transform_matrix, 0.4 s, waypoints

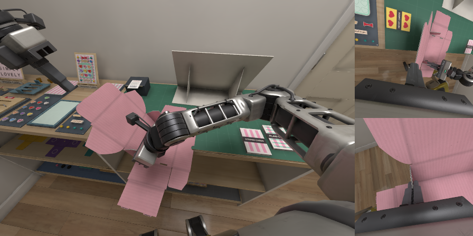R 344 62 65, 28 53 -80, 89 -46 1, 2. L 474 206 266, -1 -32 -95, -45 -84 29, 0. Base. Head -14 45. Camera 119 -19 435, 69 -17 -71, -24 -97 0
right matrix: 0.363 0.888 0.284 0.344 0.715 -0.460 0.526 0.062 0.598 0.012 -0.802 0.065; gripper: 0.002
left matrix: 0.892 -0.452 -0.012 0.474 -0.432 -0.845 -0.316 0.206 0.133 0.287 -0.949 0.266; gripper: 0.000
base: 0.000 0.000 0.000
head: -0.237 0.786

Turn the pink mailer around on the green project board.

right matrix: 0.633 0.604 0.484 0.403 0.488 -0.797 0.357 0.087 0.601 0.011 -0.799 0.064; gripper: 0.000
left matrix: 0.892 -0.452 -0.012 0.474 -0.432 -0.844 -0.317 0.206 0.133 0.288 -0.948 0.266
head: -0.236 0.785
